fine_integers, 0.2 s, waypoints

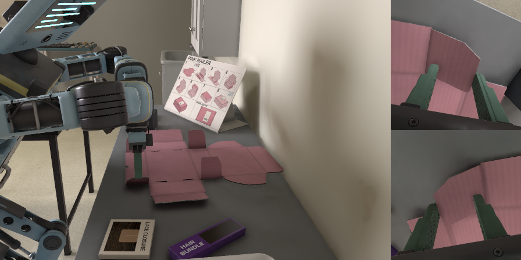R 452 -154 56, 0 -30 -95, 1 95 -30, 46. L 459 143 56, 1 30 -95, 0 95 30, 46. Base. Camera 437 -1087 538, 18 92 -35, 98 -18 2
45201,-15440,5628,-125,-31013,4796,4593,45886,14347,5641,-12,30965,4837,4599,0,0,0

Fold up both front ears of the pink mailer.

45197,-16352,4371,-104,-31219,2341,4456,45870,15160,4385,-18,31260,2432,4465,-9,0,1
